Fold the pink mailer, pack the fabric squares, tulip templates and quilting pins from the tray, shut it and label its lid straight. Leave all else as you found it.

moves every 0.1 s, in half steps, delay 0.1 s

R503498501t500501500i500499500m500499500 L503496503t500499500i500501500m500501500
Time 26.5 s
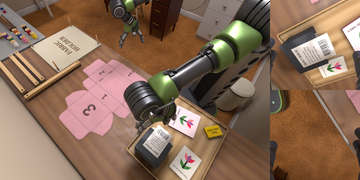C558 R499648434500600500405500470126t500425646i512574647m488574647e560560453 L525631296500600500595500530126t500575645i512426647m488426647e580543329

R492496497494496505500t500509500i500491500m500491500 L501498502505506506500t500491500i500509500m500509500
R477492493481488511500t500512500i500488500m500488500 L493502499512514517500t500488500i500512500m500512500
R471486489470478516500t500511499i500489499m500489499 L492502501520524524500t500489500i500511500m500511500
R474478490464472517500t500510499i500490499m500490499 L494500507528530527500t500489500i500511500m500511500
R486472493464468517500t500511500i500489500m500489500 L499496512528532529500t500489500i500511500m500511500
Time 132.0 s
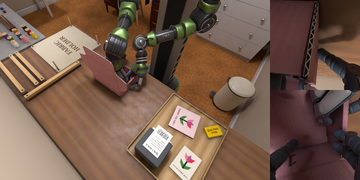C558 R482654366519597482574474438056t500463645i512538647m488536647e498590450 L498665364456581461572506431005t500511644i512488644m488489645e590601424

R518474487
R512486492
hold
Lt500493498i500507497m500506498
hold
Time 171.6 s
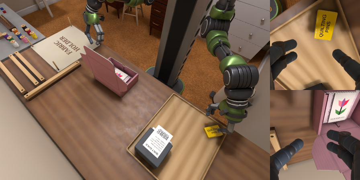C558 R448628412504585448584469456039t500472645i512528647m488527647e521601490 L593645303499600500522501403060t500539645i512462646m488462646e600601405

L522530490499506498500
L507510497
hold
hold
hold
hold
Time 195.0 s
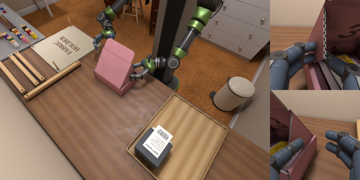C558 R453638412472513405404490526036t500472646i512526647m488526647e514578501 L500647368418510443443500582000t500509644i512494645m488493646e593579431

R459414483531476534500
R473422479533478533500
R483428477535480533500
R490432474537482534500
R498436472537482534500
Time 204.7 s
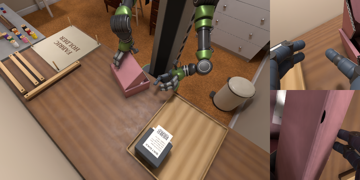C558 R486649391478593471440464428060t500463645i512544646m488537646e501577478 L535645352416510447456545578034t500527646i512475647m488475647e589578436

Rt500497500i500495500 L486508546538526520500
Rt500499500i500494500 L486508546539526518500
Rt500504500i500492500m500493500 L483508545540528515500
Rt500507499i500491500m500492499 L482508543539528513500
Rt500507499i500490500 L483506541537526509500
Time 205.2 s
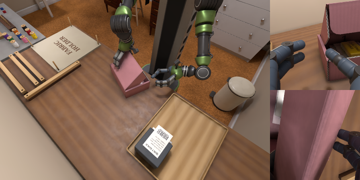C558 R486649391478593471440464428063t500460645i512544646m488538647e501577478 L532646361407509465467517593034t500527646i512475647m488475647e589579427

Rt500502500i500491500 L488504527525518506500
Rt500498500i500492500m500494499
Rt500496501i500493500m500495500 L497500508505506502500
Rt500496500i500494500m500496500
Rt500496500i500495500
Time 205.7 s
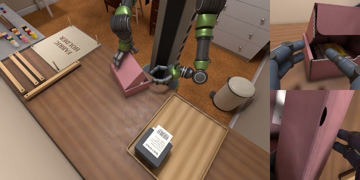C558 R486649391478593471440464428061t500462645i512544646m488537646e501577479 L529647366403510478477500597034t500527646i512475647m488475647e589579420

Rt500498500 L501500502500500500500
Rt500502500i500493500m500494500
Rt500507499i500491500m500492499
Rt500508499i500490500 L490500498
Rt500504500 L474500492
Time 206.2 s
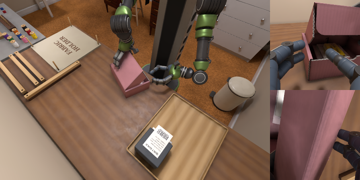C558 R486649391478593471440464428060t500463645i512544646m488537646e501577478 L529647366403510478478499598034t500527646i512475647m488475647e589579420

Rt500500501i500492501m500493500 L458500486500502500500
Rt500497501i500493501m500494500 L451500483
Rt500496500i500494500m500495500 L448500482500504500500
Rt500496500m500496500 L447500480
Ri500495500 L447500480
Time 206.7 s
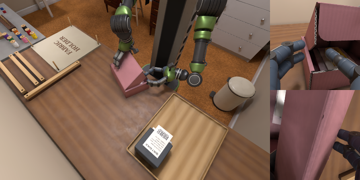C558 R486649391478593471440464428062t500461645i512544646m488537647e501577478 L521648363403510479479499598034t500527646i512475647m488475647e588578416

Rt500499500i500494500m500495500 L447498480500502500500
Rt500504500i500492501m500494500 L457500487
Rt500506499i500491500m500492499 L472498491500502500500
Rt500506499
Rt500502500m500493499 Lt500499500i500501500m500501500
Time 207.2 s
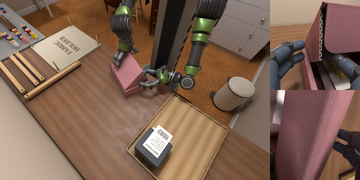C558 R486649391478593471440464428060t500463645i512544646m488537647e501577479 L512648360402510481481499598034t500527646i512475647m488475647e585577409

Rt500498501i500493500m500494500 L501500502t500495500i500506500m500505500
Rt500496501i500494500m500495500
Rt500496500m500496500 Lt500495500i500506500m500505500
Rt500497500i500494500 Lt500495500i500506500m500505500
Rt500501500i500493500m500495500 Lt500495500i500506500m500505500
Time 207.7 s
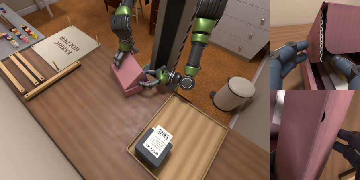C558 R486649391478593471440464428063t500460645i512544646m488538647e501577479 L512648360402510481481499598023t500521646i512481647m488480647e585577408

Rt500505499i500492500m500493499 Lt500495500i500506500m500505500
Rt500507499i500491500m500492499 Lt500495500i500506500m500505500
Lt500495500i500506500m500505500
Rt500501500i500492500m500493499 Lt500495500i500501500m500505500
Rt500497501i500493500m500494500 Lt500495500m500506500
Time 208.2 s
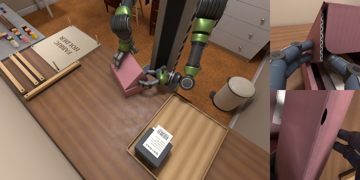C558 R486649391478593471440464428059t500464644i512544646m488537646e501577479 L512648360402510481481499598009t500513646i512488648m488487647e585577408

Rt500496501i500494500m500495500 Lt500495500i500500499m500501500
Rt500496501m500496500 Lt500495500m500500499
Rt500497500 Lt500498499i500503499m500504499
Rt500499500m500495500 Lt500495497i500507498m500508497
Rt500504499i500492500m500493499 Lt500491494i500511495m500513495
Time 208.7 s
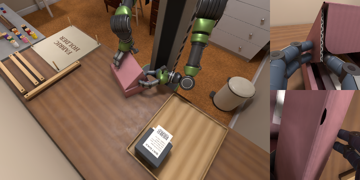C558 R486649391478593471440464428064t500459646i512544646m488538647e501577479 L512648360402510481481499598002t500507645i512488647m488489647e585577408

Rt500508499i500491500m500492499 Lt500488493i500512495m500513494
hold
Rt500502500 Lm500512495
Rt500497501i500493501m500494500
Rt500496501i500494501m500495500
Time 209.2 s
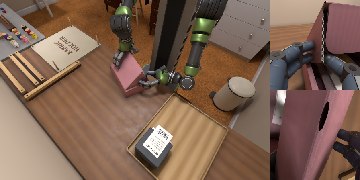C558 R486649391478593471440464428059t500464645i512544646m488537646e501577479 L512648360402510481481499598000t500507644i512490646m488490646e585577408

R509496500502500499500t500499500i500497500m500498500
R520482500502504499500t500501499i500501500m500501500
R531466495501512502500i500502500m500502500
R543454487498520505500t500500501i500499500m500500501
R548448480495528509500t500506500i500493500m500494499 L500500504
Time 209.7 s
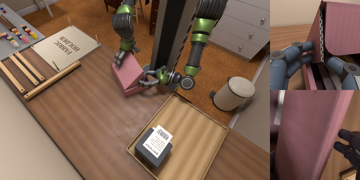C558 R489647391476593472438464430064t500462645i512546646m488540647e502578479 L512647360402509481480499598000t500506644i512490646m488491646e585577408

R552448474493534510500t500512499i500488500m500488499
R547454472495534509500t500517497i500486500m500485498
R539464474497528503500m500487498 Lt500490495i500514495m500510496
R531470477498524501500t500514497i500488498m500485497
R526476480499520498500t500512497i500488498m500485497 Li500516494
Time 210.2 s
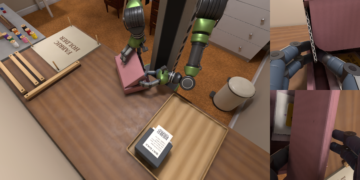C558 R497639387465591476428458445041t500473644i512534646m488530645e504577478 L512647359402509480480499598000t500506643i512487647m488493646e585577408

R524478480499518498500t500510498m500488498
R523478479501518497500t500505500i500495500m500494500
R521480479500518500500t500506499i500496500m500494500 Li500518493m500508497
R519484483499516503500t500507499i500496500
R513492485495512509500t500509498i500494499m500492499 Lt500492497i500518492
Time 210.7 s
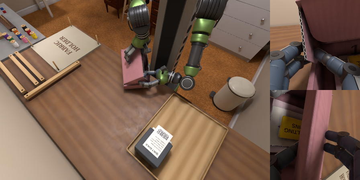C558 R501635384463591480422458454023t500481643i512524645m488520645e505576473 L512648359402510481481499598000t500505643i512487648m488493646e585577408

R507500490491506515500
R501506493487502519500t500504500i500497500m500496500
R498510496486500522500t500500502i500500501m500498501
R496510495488500521500t500504500i500496500m500494499
R494510496490500516500t500507497i500495499m500493498
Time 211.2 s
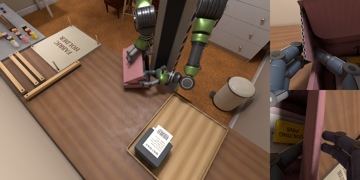C558 R502636382452585476426447460015t500485644i512520645m488516645e506576474 L512648360402510481481499598000t500505643i512488647m488493646e585577408

R491508495494500511500t500510497i500493499m500492498
R491508495495500509500t500506499i500496500m500494499
R494506496496500506500t500502500i500498500
R497506497t500500501m500498500
Rt500499502i500501501m500499501
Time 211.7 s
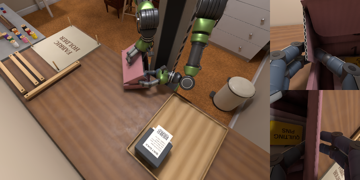C558 R500637381446580473430440462005t500491643i512515645m488511645e507577475 L512648360402510481481499598000t500506644i512488647m488493646e585577408

Rt500498502m500500501
Ri500502501m500500501
hold
Ri500502501
hold
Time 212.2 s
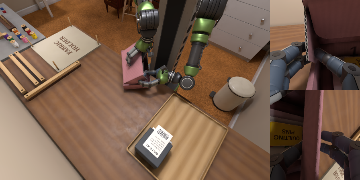C558 R500637381446580473430439462010t500487645i512517646m488513646e507577475 L512648360402510481481499598000t500506644i512489647m488493646e585577408

R496500502m500499500
R488502503496492500500t500500499i500501500m500500501 L495500504498496501500
R477504504493484499500m500501500 L493500508498490501500
R469506505490476498500m500500499 L488500512498488501500
R468504506489474496500t500501500m500500499 L487500515498486501500
R466506507489472496500t500495501i500499500m500504500 L488500517500486500500
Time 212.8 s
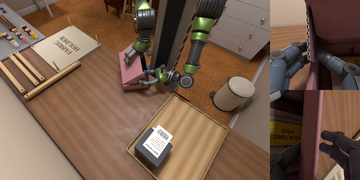C558 R497638381449579466433439458013t500486645i512519646m488513646e506577478 L511647361403509477477499597000t500506644i512489647m488493646e585578411

R466506502489472496500 L487500515500484500500
R464506503489474496500t500496500 L485500516500484500500
R465506500489474496500 L484500514498486501500
R465506500489474496500 L484500514498486501500t500492497m500510496
R464506499489474496500t500502499 L484500514498486501500
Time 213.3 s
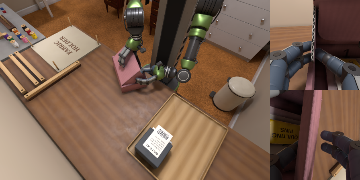C558 R490640381459577452440437451022t500478646i512518646m488517646e504578485 L508647363406509468467500595000t500506644i512491646m488492647e587579419

R463508497489474496500t500503499 L482500515500486500500
R463508497491474495500 L482500515500486500500
R464508494490472493500t500504499 L482500513499486498500
R464506494490472493500 L482500513499486498500
R464508492490474493500t500504499 L481500511500486500500
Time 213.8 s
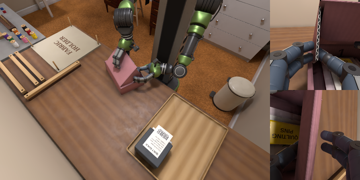C558 R483642380472575440447436445020t500480646i512518646m488517646e503579488 L505647365409509459458500591000t500507645i512492646m488492647e589579424

R464508492493474494500t500504499 L482500513502486499500
R465506490493474494500 L481500511502484499500
R466506487493472494500 L480500509502484499500
R466508487493472494500t500503500 L478500510502486499500
R466508487495474494500t500502500 L480500509503486501500
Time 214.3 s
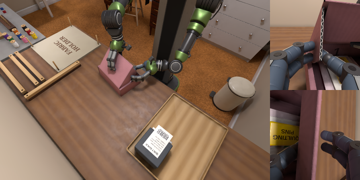C558 R477643377487572432455434439018t500482645i512518646m488517646e501578486 L501647366414510449449500586000t500508645i512492646m488492647e591579428

R476506491496482495500 L485500507
R485506496t500501500 Lt500489494i500511494m500510495
hold
hold
Rt500501500 Lt500488495i500509496
Rt500499500m500501500
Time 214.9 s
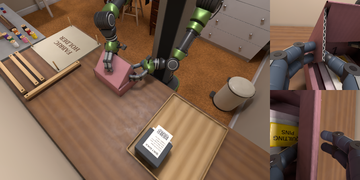C558 R473643376494572430460434436017t500482645i512518646m488517646e499578483 L499647367417510445445499583000t500509645i512493645m488493646e592579429

Rt500490500i500509500m500509500
Rt500479500i500517500m500518500
Rt500471498i500523500m500523500
Rt500474497
Rt500482497
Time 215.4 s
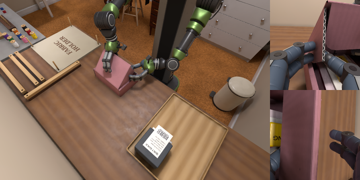C558 R473643376494572430460434436061t500457645i512536647m488536647e499578483 L499647367417510445445499583000t500508645i512493645m488492646e592579429

hold
Rt500497500
Rt500502501
Rt500505502
Rt500507502
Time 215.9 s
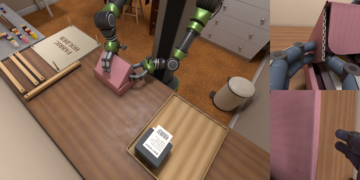C558 R473643376494572430460434436079t500446643i512542646m488542646e499578483 L499647367417510445445499583000t500508645i512493645m488492646e592579429

Rt500508502
Rt500507501
Rt500507501
hold
Rt500505500
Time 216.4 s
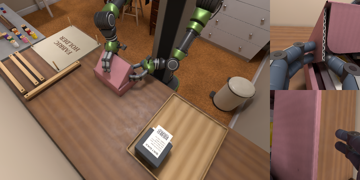C558 R473643376494572431460434436070t500455646i512542646m488542646e499578483 L499647367417510445445499583000t500508645i512493645m488492646e592579428

Rt500504500
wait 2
R505504506498500496500
R515502519499504498500i500499500m500499500
R527496530503510503500 Lt500487494i500508497
R534488537508518507500
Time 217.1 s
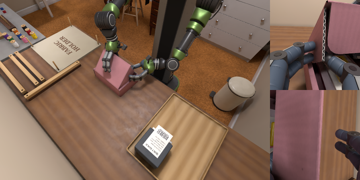C558 R474644377493572431459435436066t500458646i512542646m488542647e499578483 L498647367417510445445499583000t500508645i512493645m488492646e592579429

R536478536514526511500t500499500i500495500m500495500
R537470534519532513500
R529470526519532513500i500495500m500495500
R522476519518528511500i500495500m500495500
R515482513516524510500i500495500m500495500
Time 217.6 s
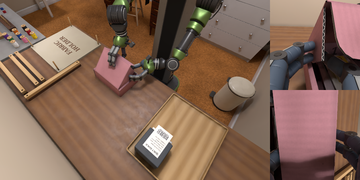C558 R480640383476578442453438437061t500458646i512537646m488536647e502579489 L499647367417510445445499583000t500508645i512492646m488492646e592579429

R510484508513522509500t500503500i500498500m500498500
R508484507512520508500t500513499i500492499m500492499
R508484507510518508500t500523496i500485497m500485497
R505486506510516507500t500527493i500479495m500480495
R503492503t500522494i500479494m500479494
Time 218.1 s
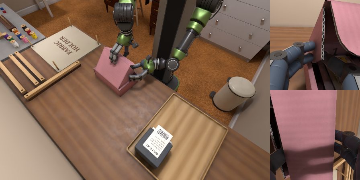C558 R481637385463580453448440439047t500468644i512533646m488532646e503578486 L498647367417510445445499583000t500508645i512492646m488492646e592579429

R500496500t500518495i500474493m500475493
R497500497i500474492
R496502495t500511498i500474492m500476492
R494504496m500476492
R493506494t500509499
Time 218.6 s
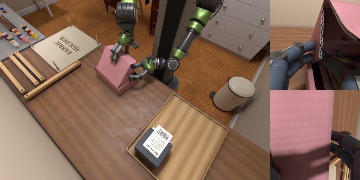C558 R481636385460579454447439440027t500482640i512527646m488526646e503578485 L499646367417510445445499583000t500507645i512492646m488492646e592579429

R493508494
R492508493
R491510491
hold
hold
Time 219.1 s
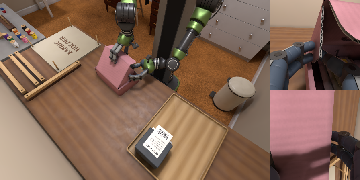C558 R481636384459579453448438441027t500481641i512526646m488525646e503578485 L498646367417509445445499583000t500507645i512492646m488492646e592579428

hold
Rt500509498
Rt500504499i500488497m500489497
Rt500499500i500500501m500500501
Rt500499500i500502500m500502500
Rt500499500i500502500m500502500
Rt500498500i500502499m500502499
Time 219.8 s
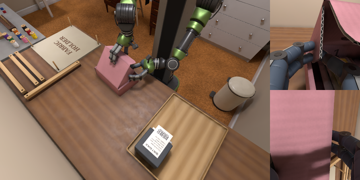C558 R480637384460579454448439440033t500478641i512529646m488527646e503578484 L498646367417510445445499583000t500507645i512492646m488492646e592579429

Rt500490502i500508500m500508500
Rt500482503i500514500m500514500
Rt500480504i500510501m500512501
Rt500483502i500505500m500506500
Rt500489501m500501500
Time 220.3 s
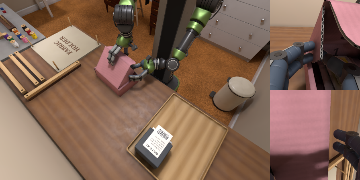C558 R480637383461581456447441440063t500460645i512541646m488540646e502578483 L498647367417510445445499583000t500507645i512492646m488492646e592579429

hold
Rt500502500
Rt500507500
Rt500508500
Rt500506500
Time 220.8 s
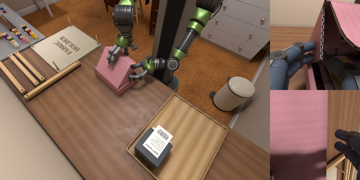C558 R480637383461581456446441439070t500454645i512541646m488541646e502578483 L498647367417510445445499583000t500507645i512492646m488492646e592579429

Rt500505500
hold
Rt500502500i500501500m500501500
R504496505500502500500t500493500i500508500m500508500
R509490509499504503500t500491500
R516486515497506503500t500491500
R517484519495506504500i500502500
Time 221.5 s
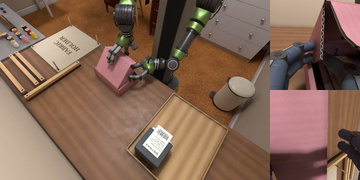C558 R480636384460580456446440440079t500451645i512548646m488547646e503578483 L498647367417510445445499583000t500507645i512492646m488492646e592579429

R521482521495508504500t500499500
R521480521495508504500t500501500
R524478524499506503500
R528474529502504499500i500499500m500499500
R532468532506500495500t500505500i500494500m500494500
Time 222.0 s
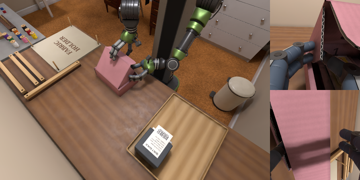C558 R484633388456578456445438444082t500449645i512549646m488549646e503579488 L498647367417510445445499583000t500507645i512492646m488492646e592579429

R533464533509500491500
R532462532514500487500t500505500i500495500m500494500
R530458528515500484500t500505500i500496500
R523464522513500485500t500506500i500495500m500495500
Rt500503500i500498500m500499500
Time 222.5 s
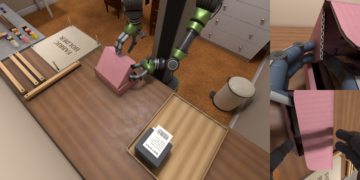C558 R491626394462584462441446440068t500456645i512542646m488542646e504579490 L498647367417510445445499583000t500507645i512492646m488492646e592579429

hold
Ri500501500
R501498502502500499500
hold
hold
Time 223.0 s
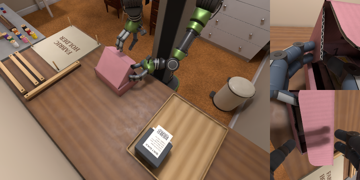C558 R492624395464587465439450439065t500458645i512541646m488541646e504579489 L498647367417510445445499583000t500507645i512492646m488492646e592579429

hold
R498492501498500501500t500505500i500495500m500495500
R496486500497498503500
R493478499495496504500t500505500i500495500m500495500
R492478497t500504500
R490484493t500512498i500491499m500491499
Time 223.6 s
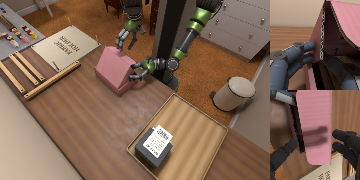C558 R491622394464586464440449439056t500463645i512536646m488536646e504579489 L498647367417510445445499583000t500507645i512492646m488492646e592579429

R490494492498498501500t500505500i500495500m500495500
R488502488t500505500i500495500m500495500
R485510487500498500500t500500501i500499500m500500501
R485516487502500499500t500511498i500492499m500492499
R485522487505500496500t500499500i500499500m500499500
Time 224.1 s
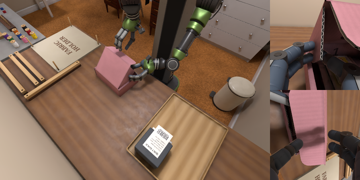C558 R489621392464585462441448438041t500471645i512530646m488530646e503579487 L498647367417510445445499583000t500507645i512492646m488492646e592579429

R487540486510500489500
R486554484515500484500t500496501i500501501m500501501
R484560483509500491500
R483556481499500503500t500504500i500497500m500496500
R482544484490500511500t500504499m500496499
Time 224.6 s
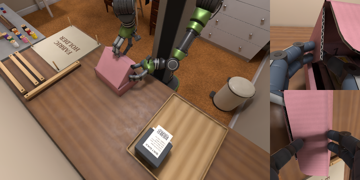C558 R486629389469589468438455435039t500471645i512528647m488528647e502578481 L499647367417510445445499583000t500507645i512492646m488492646e592579429

R483534488484500514500t500506499i500494499m500494499
R486526489486500513500t500505499
R487520491488500512500t500502499i500495499m500496499
R489516490490500511500i500495499m500495499
R490512492491500509500t500503500i500493499m500493499
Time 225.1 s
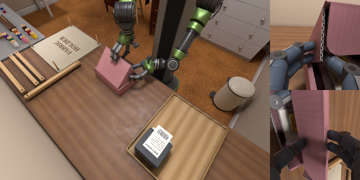C558 R482635385462584461442446439032t500477644i512527646m488527646e502578482 L499648367417510445445499583000t500507645i512492646m488492646e592579429

R492510493493500508500t500504500i500493499m500493499
R493508494493500508500t500505499
R495506498t500506499i500493499m500493499
Rt500506499i500492499m500492499
Rt500506499i500492499m500492499
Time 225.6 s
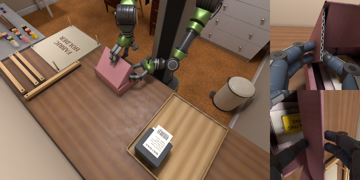C558 R480637383458579456445439442023t500481643i512522646m488522645e503578483 L499647367417510445445499583000t500507645i512492646m488492646e592579429

Rt500506498i500491498m500491498
Rt500507498i500490498m500490498
Rt500508497i500490497
Rt500508497i500490497m500490497
Ri500489497m500490497
